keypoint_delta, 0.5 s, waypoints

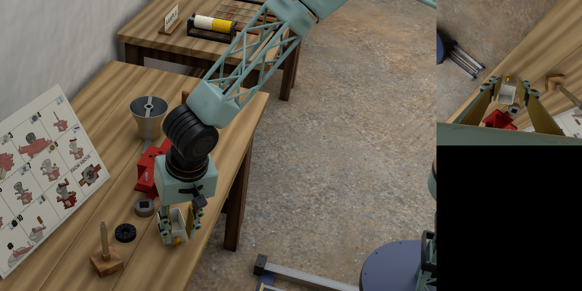R -34 992 943, -6 99 16, -94 0 -33, 43. Camera 1078, 4 61 79, 100 -6 0

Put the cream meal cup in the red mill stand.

R499555510499500500499500500
